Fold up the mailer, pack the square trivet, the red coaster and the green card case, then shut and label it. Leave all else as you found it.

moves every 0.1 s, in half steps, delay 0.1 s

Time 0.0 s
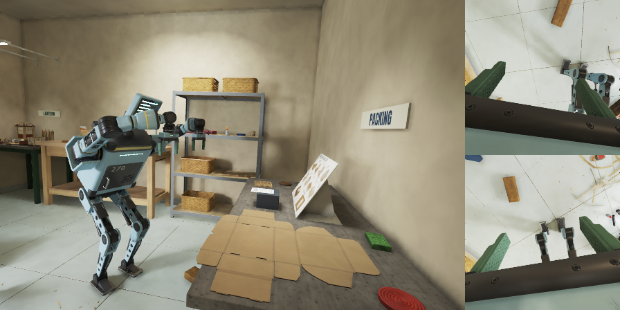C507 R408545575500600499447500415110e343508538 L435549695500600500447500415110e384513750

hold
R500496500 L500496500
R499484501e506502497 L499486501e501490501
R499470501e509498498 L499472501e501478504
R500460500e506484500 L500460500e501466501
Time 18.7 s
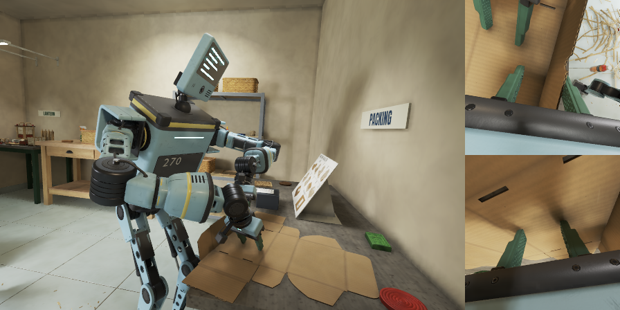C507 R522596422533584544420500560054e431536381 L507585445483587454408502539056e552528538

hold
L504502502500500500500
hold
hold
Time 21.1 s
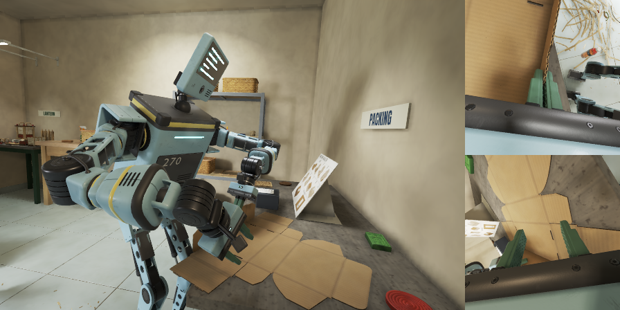C507 R511576378550571550455571445055e410534374 L506586452470586459420501560003e553528545

hold
hold
R503502500 L500494500501500501500
R507506502 L501482501498500504500
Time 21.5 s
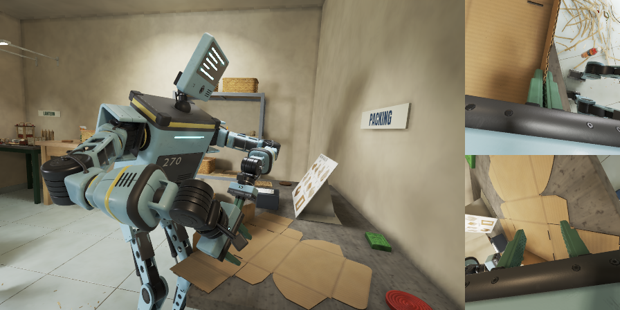C507 R511575378550570550458571443055e410534374 L506586452470586459420501560003e553528545

R512522508 L501464501494500505500e505482514
R515540511 L503454503493500507500
R510556507 L503452503493500507500
R507562505 L500462503493500507500
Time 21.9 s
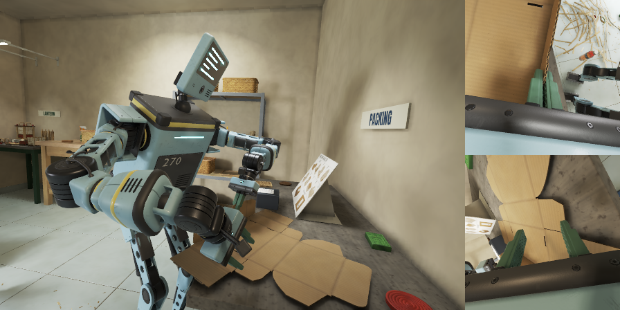C507 R513580379550570550458571443055e413536375 L506579453468584456420500560003e554525547

R509544510 L499478501
R515518522
R520504531
R525500536 L499506499
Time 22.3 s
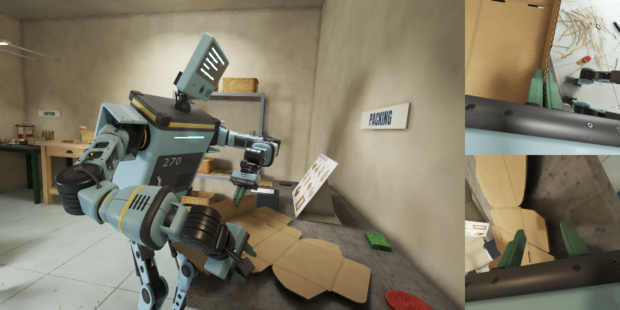C507 R515589382550570550458571443055e415541377 L506574453466582454419500559003e555523550

R523496531 L499520499503502500500
R516490523497500500500 L499536499506502497500
R515478525491502502500 L496546496507502496500
R517468530486504505500 L496550496507502496500
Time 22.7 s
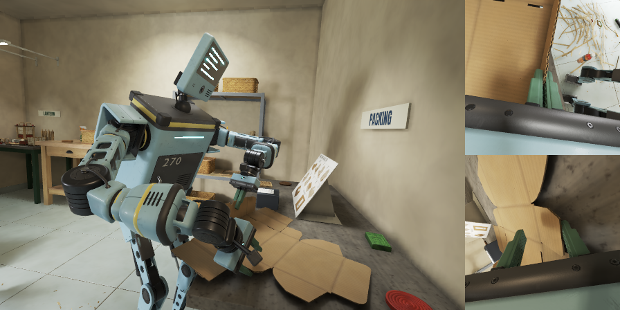C507 R520588388550571550458570442055e418541378 L506578453467583456420500559003e554525548

R524470538480502510500 L497538497506502497500
R529480544478500515500 L500522500
R533494548478500517500 L500510500501500499500
R535508547477500519500
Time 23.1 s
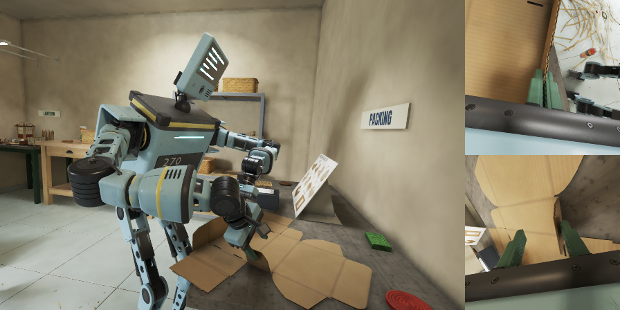C507 R525583396545581538453558434055e423535377 L506586452469586459420500560003e553528545

R533520545477500519500
R528528539478500515500e561482525
R523536531481500512500
R516540523485500511500
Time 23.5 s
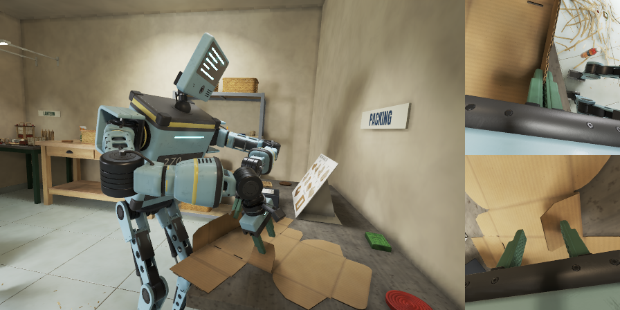C507 R532586405534591523446539425055e437530382 L506586452470586459420500560003e553528545

R512540519488500511500
R509536513491500508500
R507522507493500504500
hold
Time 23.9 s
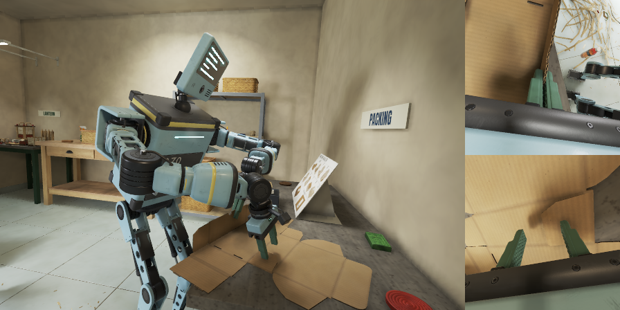C507 R535594409527595514443527422055e445531387 L506586452470586459420501560003e553528545

R501498501500500503500
R496476498501500504500
R489436491500500508500
R478410485500502511500
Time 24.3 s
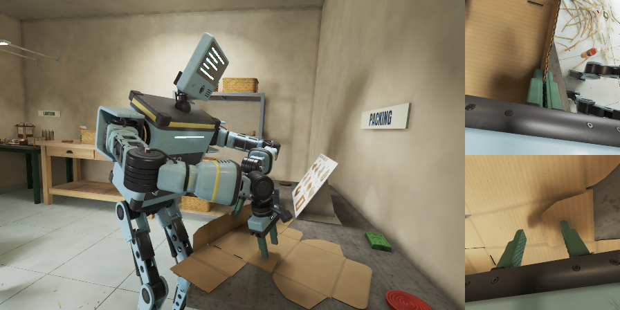C507 R535592409524596511443523422055e447529388 L506586452470586459420500559003e553528545

R459420494505514514500
R438446503511532515500
R417472511516550515500
R403488519521564514500
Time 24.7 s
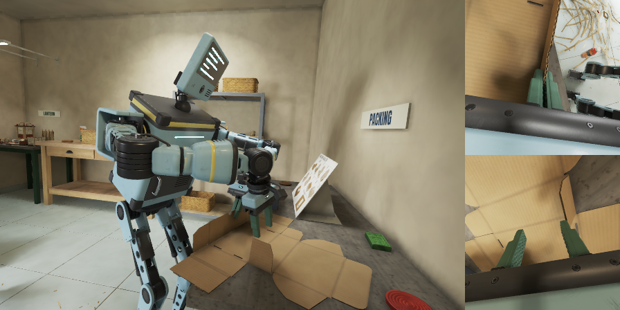C507 R526576408516598512432520430055e442521384 L506586452470586459420500560003e553528545

R397498524522568512500
R397498524522568512500
R397498524523570514500e408500471
R397498524523570514500
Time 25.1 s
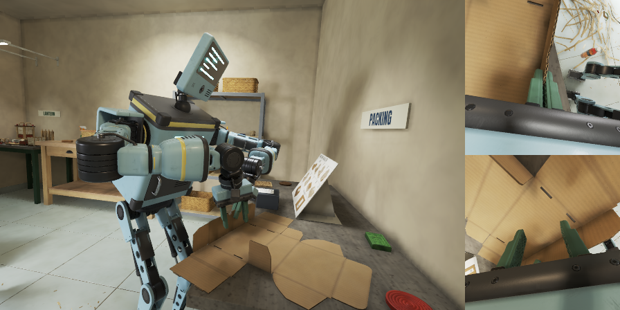C507 R504574413515597519406520474055e424522375 L506586452470586459420500560003e553528545

R397498524523570514500
R400498524523568514500
R401502523522566512500
R413512520519560512500
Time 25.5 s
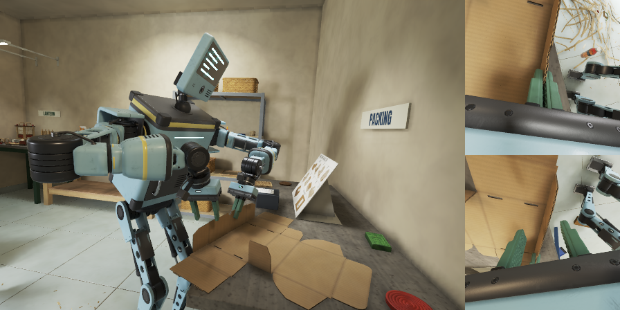C507 R482573418518595527405511528055e402522371 L506586452470586459420501560003e553528545

R439536513514542509500
R472560504508524506500
R505562487e500516503
R534548475e523514498
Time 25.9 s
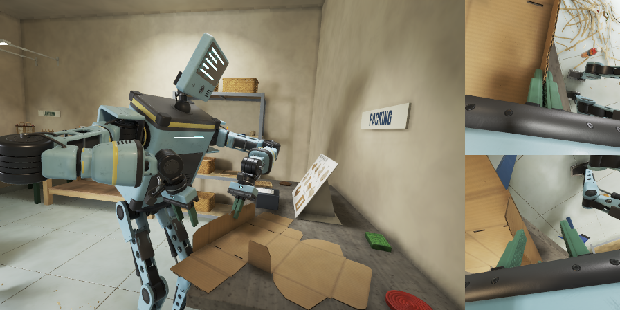C507 R468581421522593530419501558055e387524372 L506586452470586459420501560003e553528545

R555526474e545512496
R567512484500500500500 Le500494494
R572502504
R567500525
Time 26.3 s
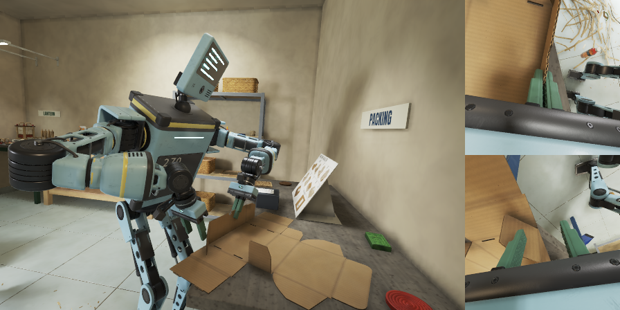C507 R478587416522593530419500559054e396527372 L506586452470586459420500559003e554528544

R550500546
R531500561
R509500565 L499502501501502501500
R489500562
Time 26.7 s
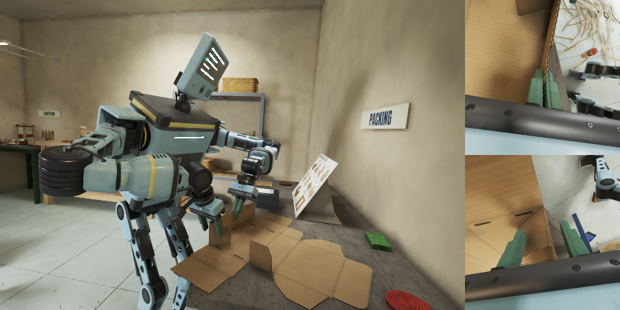C507 R490588425522593530419500559055e410530373 L506586452470586459420501559003e554527544

R481500550
R483500537 L499502499
R491500522
R497494514
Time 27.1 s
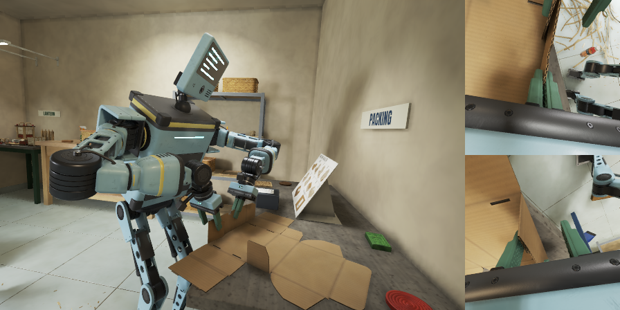C507 R487587435523593529420501560056e413531374 L505586453469586460421500561003e554527545

R503472503
R510450493e506470495
R520448484
R524464478
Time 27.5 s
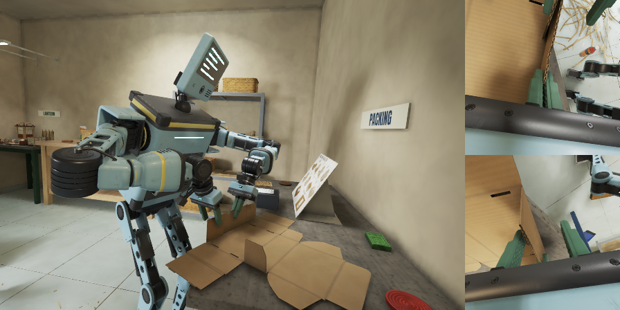C507 R488582435522593529420501560055e414529373 L505586452469586460421500561003e554527544

R519506482
R515542489
R507552496
R503542497
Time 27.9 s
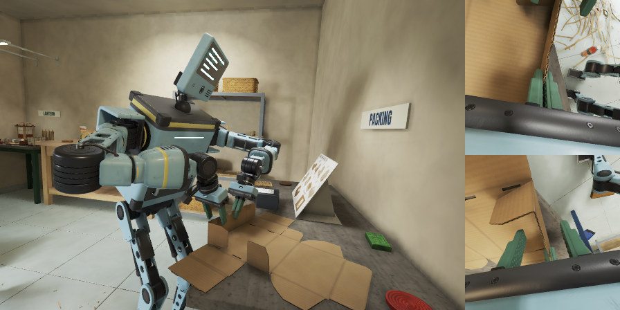C507 R492582432522593530419500559055e415528374 L506586452470587460420500561003e554527544

R500524500
hold
R500500500
hold
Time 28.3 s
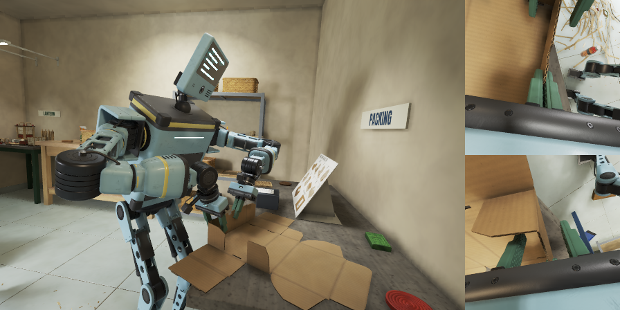C507 R492588432522593530419500559055e415531374 L506586452470587460420500561003e554527544

R500500500500500500460
R500500500500500500460
R500500500500502500460
R499500501500504500464
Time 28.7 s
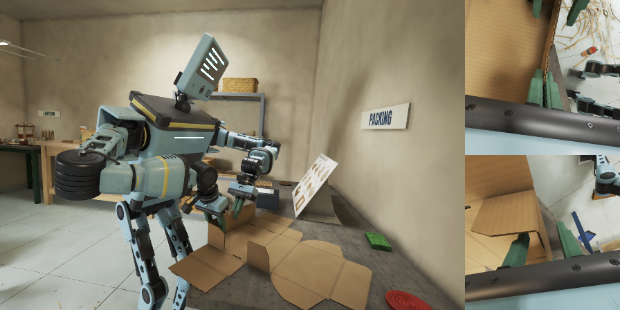C507 R492588432522593530419500559036e415531374 L506586452470587460420500561003e554527544

hold
hold
hold
L500496500500498500540
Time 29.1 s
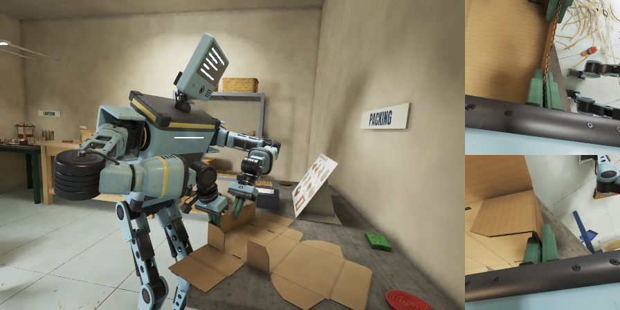C507 R492588432523593529420501560003e415531374 L506586452470587460420500561003e554527544

L501486501500498500540
L503458506500498500540
L505436517500500500531
L513444550504500496500
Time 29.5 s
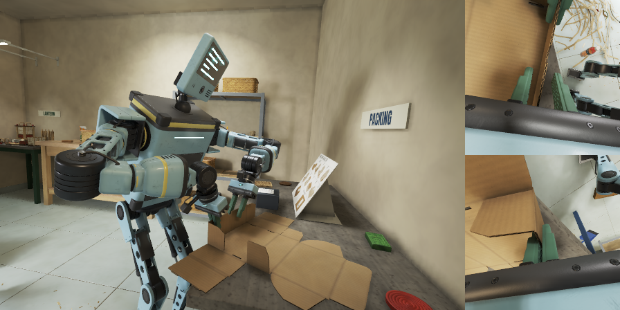C507 R492588432523593529420501560003e415531374 L506582453470587460420500560038e554525545

L525464589509500495500e508464577
L533484616510502493500e503468603
L536498625512502492500
L528522605510502493500
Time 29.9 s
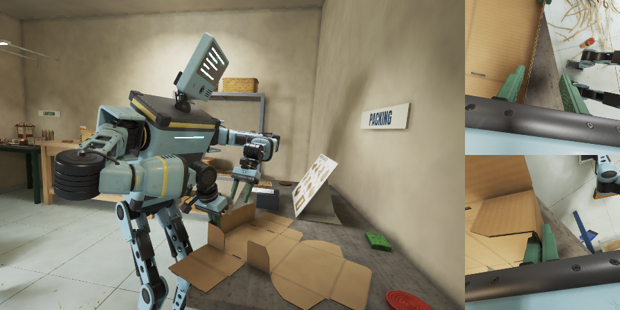C507 R492588432523593529420501560003e415531374 L511573470474590464420501560055e556517560

R499500499501500501500 L521546570509502495500
L522560526
L529560493
R500502500 L537544466
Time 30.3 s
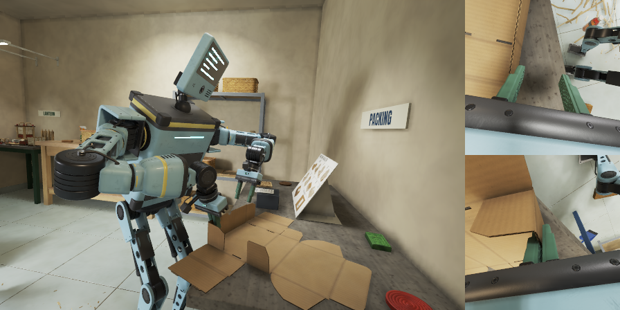C507 R492588432523593529420501560003e415531374 L516581485477592469421500561055e553520575

L542520448e508504452
L527506432e510498437
L507502425
R499500501 L479500430
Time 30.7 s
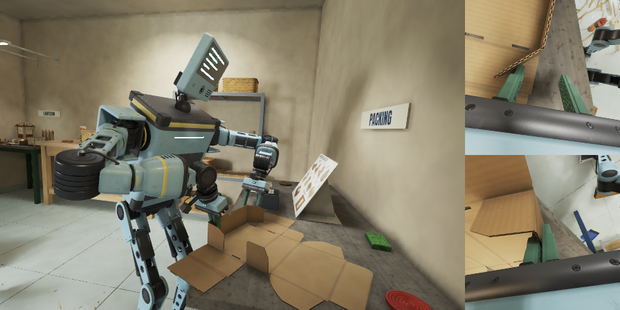C507 R492588432523593529421501561003e415531374 L523587475476592470421500561055e555522565

L457498442
L442500464
L440500485
L443500500
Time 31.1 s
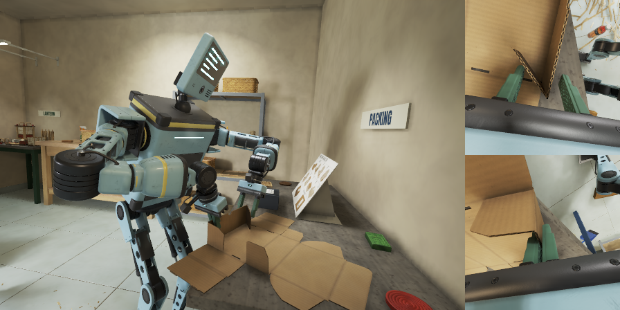C507 R492588432523593529421500561003e415531374 L516587463477593470421500561055e555524551

L450500505e498498483
L467500506
L483496502
L497480497
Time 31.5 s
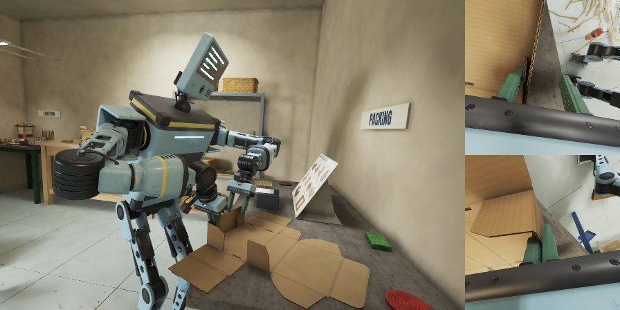C507 R491588432522593530419500559003e415531374 L506587463478593470420501560056e554524547

L509458492500500503500
L526446490498492507500
L543444488498480513500
L557464488499460523500
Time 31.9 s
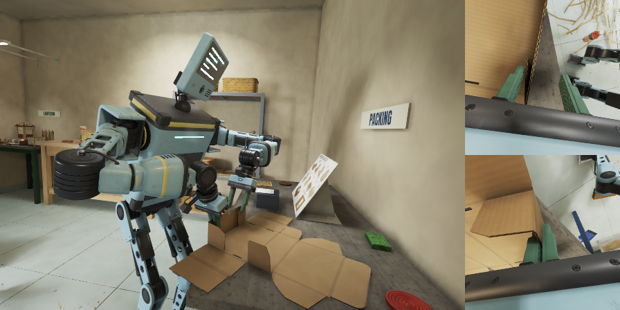C507 R492588432523593530420501560003e415531374 L508580462477592469419499558055e555521548

L566486489499444528500e502506547
L574500489497436532500e499512547
L576500488497434535500e498514545
L574500489497436535500
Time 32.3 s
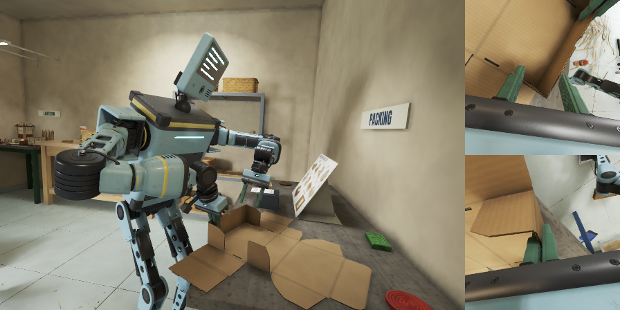C507 R492588432523593529420501560003e415531374 L522575459473587458405481524055e555521557

L576500488499434534500
L577500489499434534500
L575500490497436532500
L578500491496434534500e496504520
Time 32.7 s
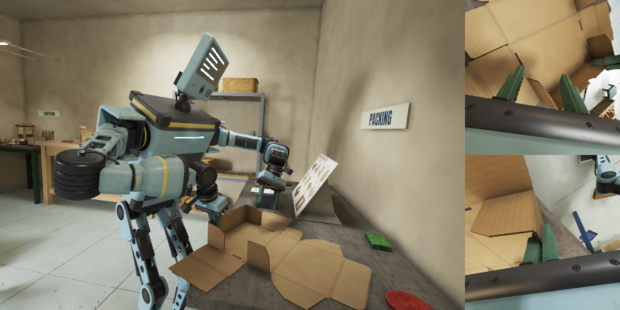C507 R492588432523593529420501560003e415531374 L539575457475579444413457478055e554524565

L577500489496434534500
R500500500 L578500491499436534500
R500496500 L578502491499436534500
R500482500504500499500 L574506492497438532500
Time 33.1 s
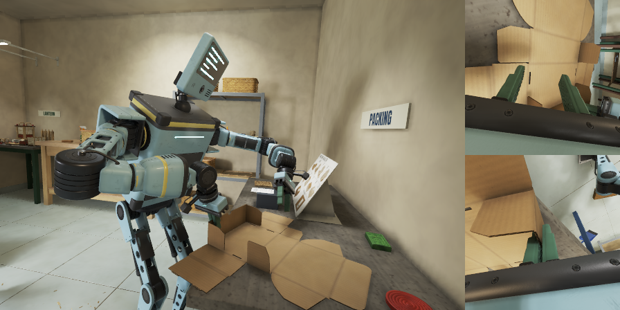C507 R492588432523593529420501560003e415531374 L556575455486573433447437443055e554526568

R499466499507500496500 L567514493497442530500
R497456497509500495500 L547538495499460520500e500510489
R497452497509500495500 L524560497498478510500
R499460499507500496500 L507560496500492503500
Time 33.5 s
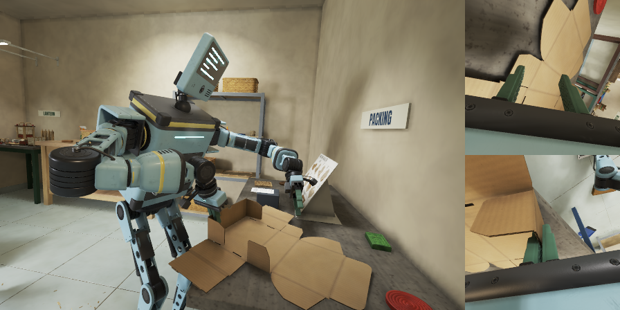C507 R492582432525591533420500560003e413529373 L569579453499570429487429430055e554528567

R500474500504500496500 L496544493500498500500
R499488501 L485524481
R499498501503500500500 L476508471
R500508500501500501500 L473500465
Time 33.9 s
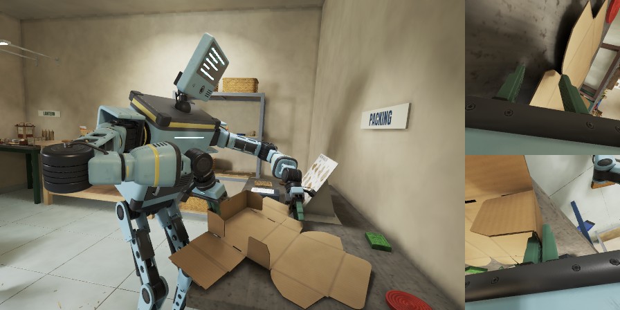C507 R491576431527589535420501560003e410527373 L569589451501570429491429430055e553532564

R501518501500500503500e506500500 L476498471
R503532503496500504500 L478488476503508497500
R504544504496500504500 L477478481507518496500
R501548504494500505500 L473470473514530492500e506470456
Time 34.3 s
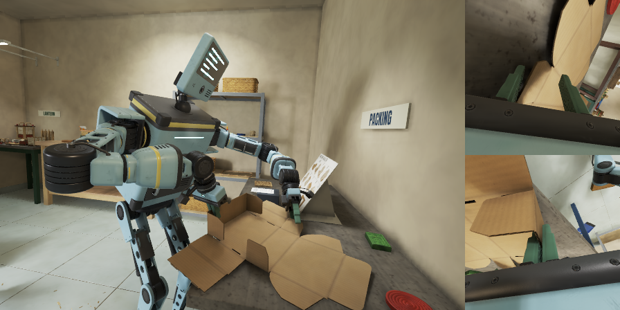C507 R492579431526591534421500561003e412528373 L564588445500571429489430430055e553532558

R501542501494498505500 L465470465520538490500
R500526500496498504500 L459476459525542488500
R499512501498498504500 L456490459529540487500
L457502456528532486500
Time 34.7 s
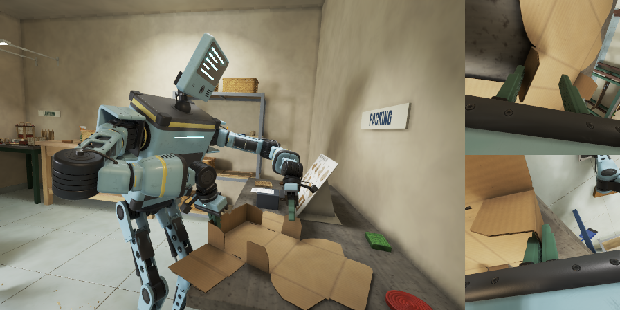C507 R492588432524592530421500561003e414531374 L557583438488580441465441427055e554527546

L459518456526524484500
L468532462522516485500
L476536471518508487500
L483540478515502489500e477498445
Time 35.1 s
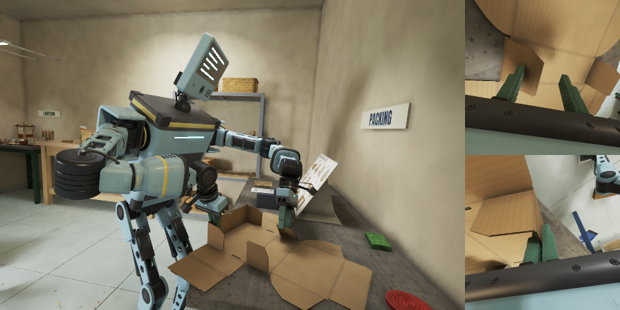C507 R492588432522593529420500561003e415531374 L548586429488591461445461426055e550524527

L487540482513500491500
L491532487509500492500
L493522493504500496500
L497508497501500499500
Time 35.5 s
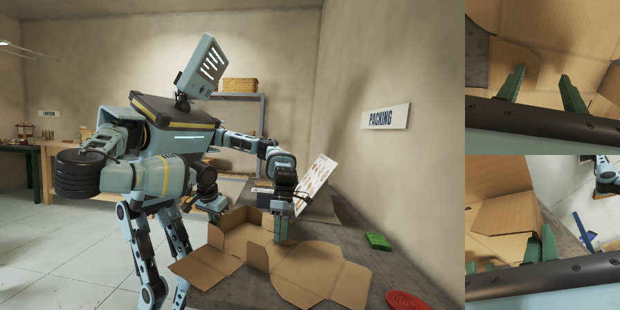C507 R492588432522593529420500561003e415531374 L546594425495595470442473424055e545524517

L499496501503500500500
L502462509507502502500
L509426516510502502500
L522412526516502499500
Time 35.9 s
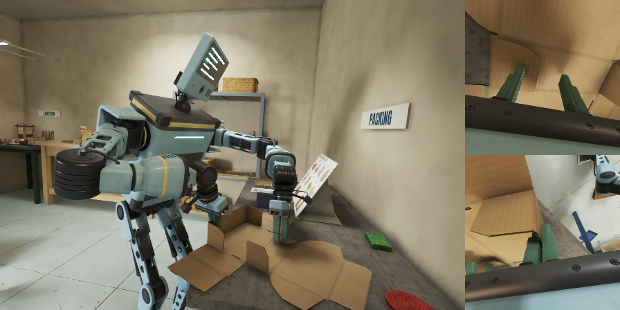C507 R492588432522593529420500560003e415531374 L545591426495596474441477423055e545522516

L531426537523502498500e500448494
R500502500 L545460546527500497500e497462494
L553496552527500494500e497484494
L541532539520502495500
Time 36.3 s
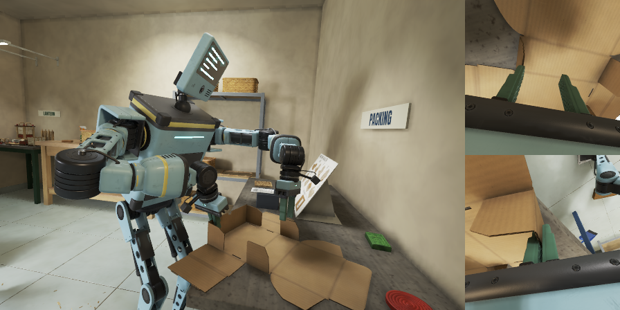C507 R492588432522593530420500560003e415531374 L552576433497599489440490421055e545512515

L522550521513500496500
L507554507
L501540501
L500522500
